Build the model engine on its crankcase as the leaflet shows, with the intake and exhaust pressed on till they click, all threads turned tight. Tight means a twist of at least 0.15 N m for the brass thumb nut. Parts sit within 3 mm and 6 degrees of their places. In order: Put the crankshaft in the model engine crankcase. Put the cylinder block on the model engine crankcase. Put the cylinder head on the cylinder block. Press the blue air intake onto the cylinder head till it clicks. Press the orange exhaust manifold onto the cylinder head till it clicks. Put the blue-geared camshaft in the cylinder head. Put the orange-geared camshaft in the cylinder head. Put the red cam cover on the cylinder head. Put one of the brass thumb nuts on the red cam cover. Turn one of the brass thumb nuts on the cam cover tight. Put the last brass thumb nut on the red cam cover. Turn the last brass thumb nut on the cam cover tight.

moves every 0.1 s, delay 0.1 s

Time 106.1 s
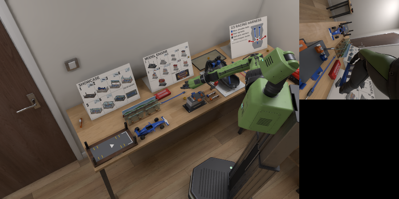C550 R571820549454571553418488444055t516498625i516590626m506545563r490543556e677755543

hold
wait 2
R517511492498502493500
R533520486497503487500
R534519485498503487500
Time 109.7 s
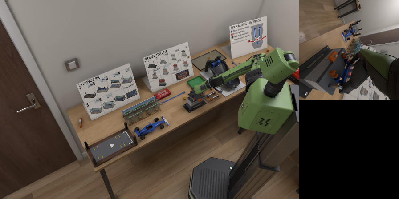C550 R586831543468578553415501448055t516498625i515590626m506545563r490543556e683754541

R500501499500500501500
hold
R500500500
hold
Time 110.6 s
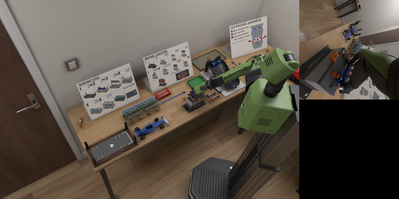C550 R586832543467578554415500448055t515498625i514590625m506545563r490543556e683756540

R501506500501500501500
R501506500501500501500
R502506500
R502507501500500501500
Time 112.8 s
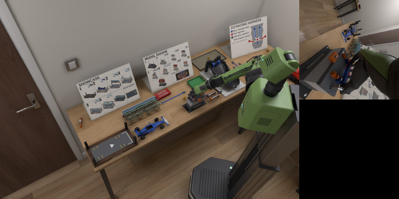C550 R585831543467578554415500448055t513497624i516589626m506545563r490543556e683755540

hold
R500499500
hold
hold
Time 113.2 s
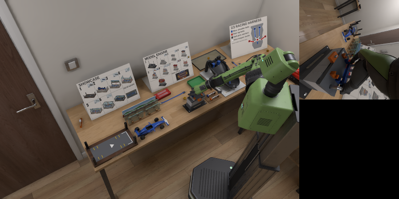C550 R585831543468578554415501448055t514497624i516589626m506545563r490543556e683755540

R501500500
R501501500499500500500t500542497
R501502501
R501503500500499500500
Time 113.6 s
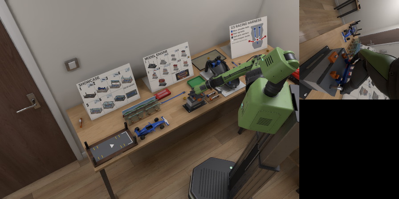C550 R586831543468578553415500448055t513497624i516589626m506545563r490543556e683755540

hold
hold
hold
Rt500521501i501480499
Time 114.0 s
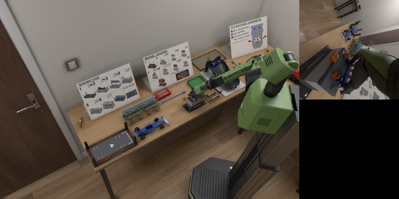C550 R586832543467578553415500447055t512497624i516590626m506545563r490543556e683755540

Rt501500500i500499500
Rt500498500i500501500
Rt500497500i500502500
R500500500t499497500i500503500
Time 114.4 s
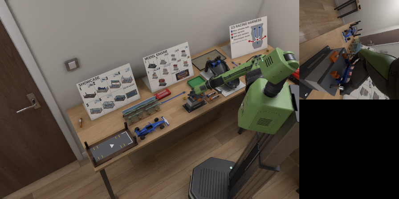C550 R586832543467578553415500447058t513495624i516592625m506545563r490543556e683755540

Rt500495499i500507500m500499503r500499502
Rt502497500i500508500m500499506r500498506
Rt502500500m500500506r500497507
Rm500500506r500498506
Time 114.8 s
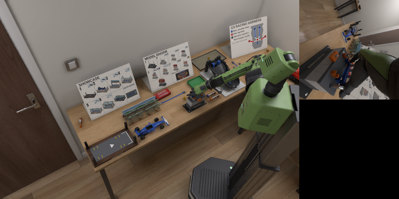C550 R586832543467578553415500447067t514490624i516601625m506544567r490541560e683755540

Rm500500505r500499504
Rr500500503
Ri499500500m500500502
Rm500500501
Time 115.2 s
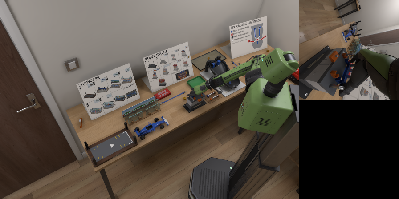C550 R586832543467578553415500447065t514493624i515601625m506544573r490540566e683755540

Rm500500501
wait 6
R500492500500502497500
R499483500501503494500
R497473498503504492500
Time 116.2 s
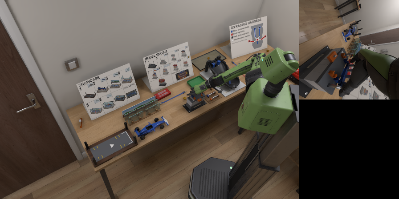C550 R586831543469579553414501448065t514492624i515601625m506544574r490540566e682753541

R497467498505507491500
R501470510509513493500
R507478525513518496500
R516488538514522497500
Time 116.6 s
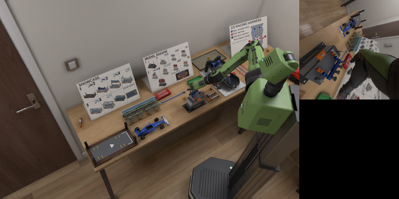C550 R586817547488575565409517463065t514492624i515601625m506544574r490540566e670736551

R523495545514525497500
R528500543512526496500
R528502535510523496500
R517501520506514497500
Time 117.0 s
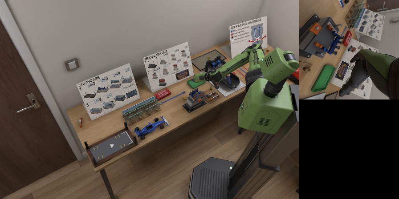C550 R598815565518562577403525502065t514492624i515601625m506544574r490540566e673742549

R506500506
hold
hold
hold
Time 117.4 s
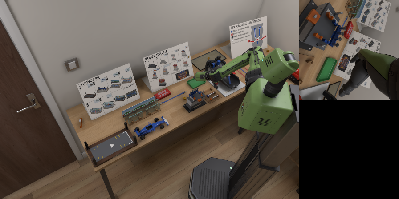C550 R601815568525559577404527511065t514492624i515601625m506544574r490540566e675745547

hold
R500500501
R499500501
hold
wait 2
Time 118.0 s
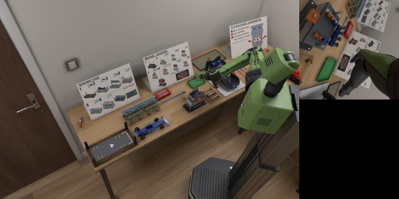C550 R601815568525559577404526511065t514492624i515601625m506544574r490540566e675746547

B502500502
B507500506
B515500514
R498501500 B524501523
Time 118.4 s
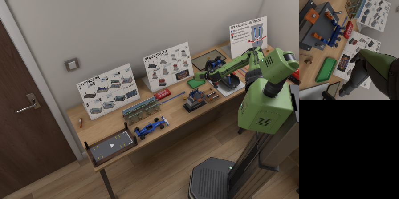C550 R599815569524559577404526510065t514492624i515601625m506544574r490540566e673745548

B532501531
B539502537
R498501499 B546502543
B552503547
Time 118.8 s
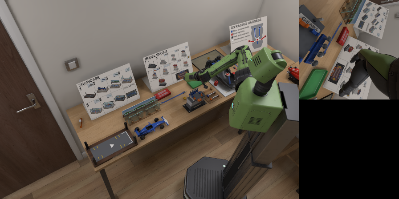C550 R576815567519559579404526503065t514492624i515601625m506544574r490540566e651746551

B557503551
B562504554
B566504556
B569505557
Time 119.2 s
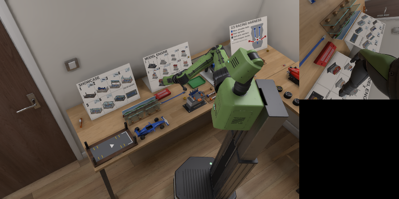C550 R538815559509559581404527491065t514492624i515601625m506544574r490540566e609747553

B570505559
B571505558
B570505556
B569504555
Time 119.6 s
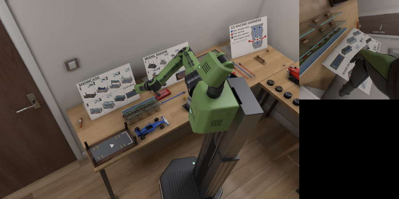C550 R486815541494559581407527474065t514492624i515601625m506544574r490540566e557747547

B567504553
B563504552
B559504548
B555503543
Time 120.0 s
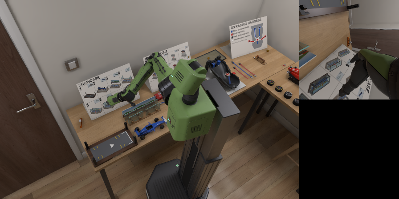C550 R434816510479559578414527457065t514492624i515601625m506544574r490540566e509747533

B549503538
B542502534
B535502527
R502498501 B528502521
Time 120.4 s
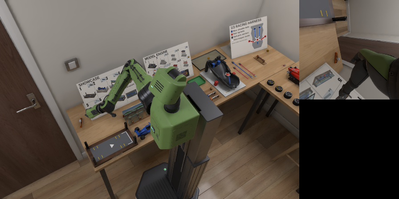C550 R403816485469558575420527446065t514492624i515601625m506544574r490540566e475747517

B520501514
R502499501 B511501506
hold
R502499502500500500500
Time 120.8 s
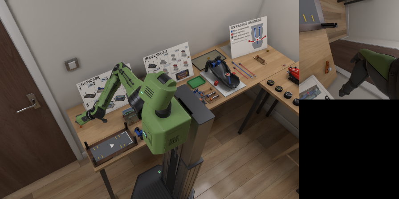C550 R392815474466558574423527443065t514492624i515601625m506544574r490540566e461746510

hold
hold
hold
hold
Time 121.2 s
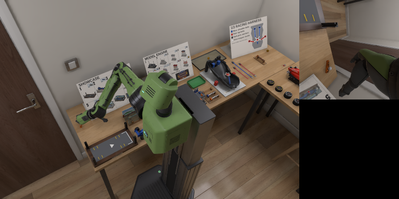C550 R393815475466558574423527443065t514492624i515601625m506544574r490540566e461746510

hold
hold
B500500500
hold
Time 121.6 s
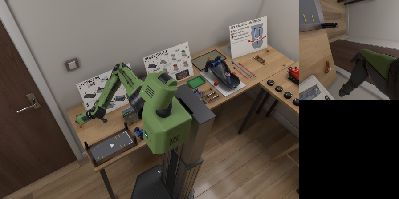C550 R392815474465558574423527442065t514492624i515601625m506544574r490540566e461746509

hold
hold
hold
R498504504493509503500t501497499i501503499
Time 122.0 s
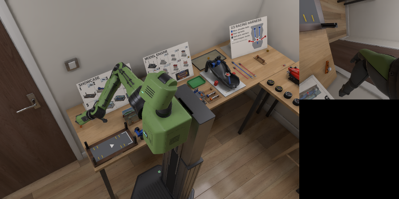C550 R392815474465558574423527442065t514492624i515601625m506544574r490540566e461746509

R495509508485518506500
R493511510482522508500
R493511510481523508500t500499500
R494511510481523509500
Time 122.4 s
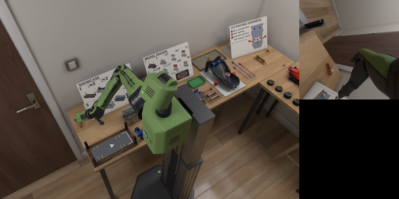C550 R391820478478571567408509461068t515490623i516601625m506544574r490540566e463749509

R494510510481523509500
R493511510481523510500
R493511509482523510500
R494510509482523510500
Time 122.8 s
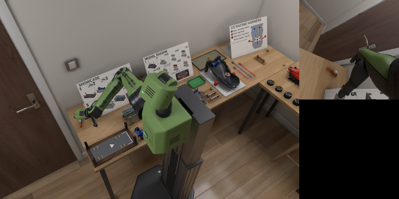C550 R388825481488586550401489496068t515489623i516601625m506544574r490540566e465754508

R494510509482523510500
R494510509482523511500
R494511509482523511500
R494510510483523511500
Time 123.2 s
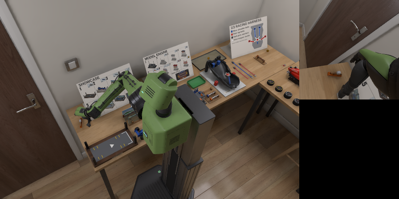C550 R386831484488595528409478535068t515489623i516601625m506544574r490540566e467760506

R495511510483523511500
R496510509483523511500
R497511509484524512500
R497511510484524512500
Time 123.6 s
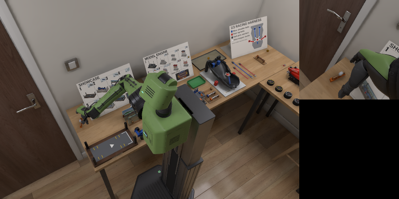C550 R383836488478597509431478569068t515489623i516601625m506544574r490540566e469765503

R497511510484524512500
R498511510485524512500
R499511510485523512500
R500510508488520510500
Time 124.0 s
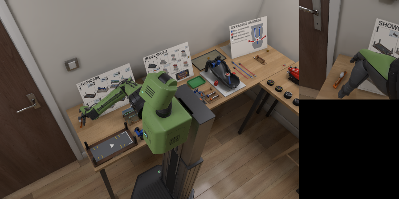C550 R381841491462592497465488593068t515489623i516601625m506544574r490540566e470771500

R500508506491516508500
R500504504495509505500
hold
R501500500500500500500
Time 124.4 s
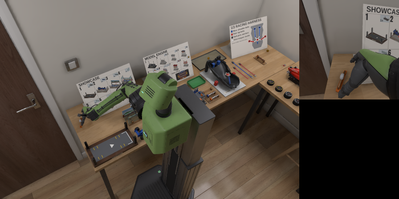C550 R381844494452587495484497599068t515489623i516601625m506544574r490540566e471774498

hold
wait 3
R492509500500500497500
R485519500500500494500
R485524497500500493500
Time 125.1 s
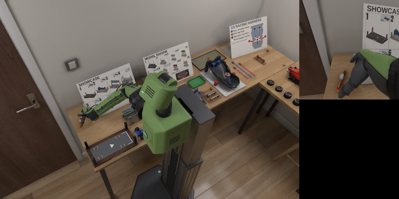C550 R380846494453588495484497599068t515489623i516601625m506544574r490540566e470776496

R490523497499500493500
R496519498499500495500
R500514499499500496500
R501507499
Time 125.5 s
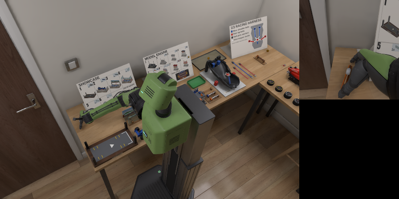C550 R376856493462592494484500599068t515489623i516601625m506544574r490540566e465783486

R500502500
hold
Rt500508501i499496500
R500499500
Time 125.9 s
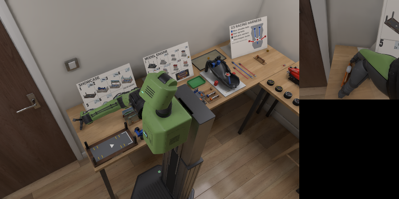C550 R376858493464593494484500599068t515489623i516601625m506544574r490540566e465784484

Rt500507501
Rt500505500
Rt500506501i500501500
Rt500517502i500489502m500500497r500501498
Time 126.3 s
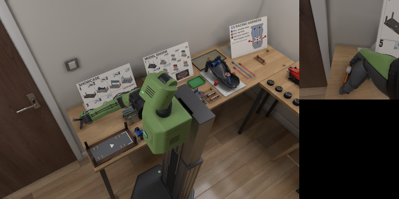C550 R376858493464593494484500599058t515497624i515595627m506544574r490540566e465784484

Rt501527501i501477502r500500497
Rt501529500i502473502m500500497
Rm500500497r500500497
Ri501474501m500500497r500500497
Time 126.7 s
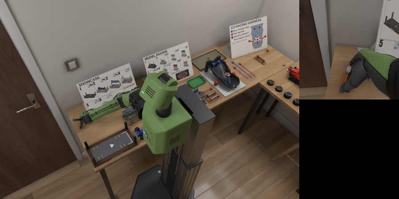C550 R376858492464593494484500599054t515500625i515594627m506544571r490540563e465784484

Rm500500497
Rm500500497r500500497
hold
R500498501m500500497r500501497
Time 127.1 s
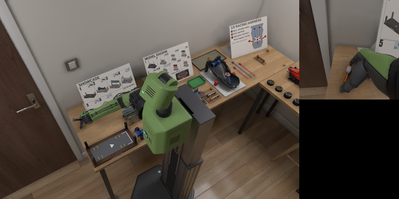C550 R376858492464593493483501599054t515500625i515594627m506544567r490540560e465784484

R500491501e501491501
R500482502m500500497r500501498e500481501
R500475501e500476502
R501474501e501476502
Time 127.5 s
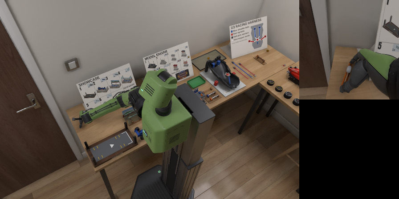C550 R376854492464593493484501599054t515500625i515594627m506544564r490541557e465781484

R501477501m500501499r500501499e500477501
R500484500e500483500
hold
R500499500
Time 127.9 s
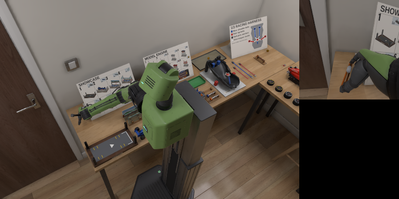C550 R376844493464593494484500599054t515500625i515594627m506545563r490542556e465771484

hold
hold
hold
R503497492499500501500
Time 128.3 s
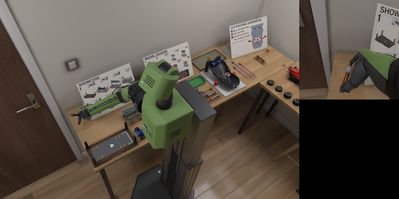C550 R376844493464593494484500599054t515500625i515594627m506545562r490543556e465771484

R507495483497502502500
R513493474495503502500
R519490467494505503500
R528486459492507504500
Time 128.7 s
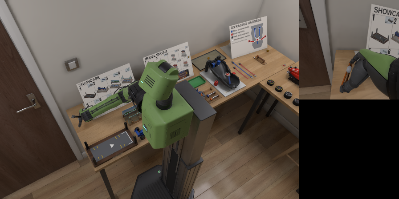C550 R380842484461591491487505599054t515500625i515594627m506545562r490543556e468771485

R535482455491508504500
R541478455490509504500
R544475458490509504500
R546472463490509503500
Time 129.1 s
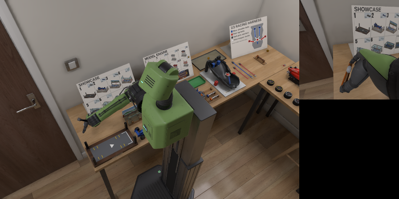C550 R395833466453587484499518598054t515500625i515594627m506545562r490543556e477772488

R547470468490510503500
R547470472490510502500
R543472478491509502500
R526482487495506501500
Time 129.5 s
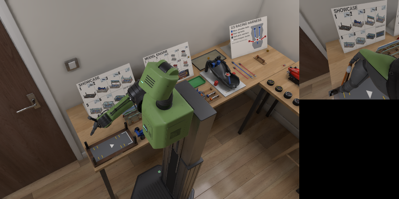C550 R415819453447582479512532594054t515500625i515594627m506545562r490543556e488772490

R509494495
hold
hold
hold
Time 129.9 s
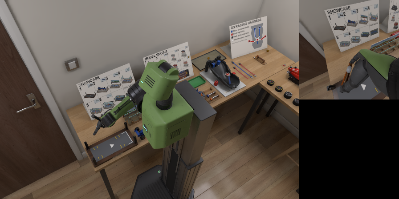C550 R419816451446581479515535593054t515500625i515594627m506545562r490543556e491772491

hold
hold
hold
B500500499
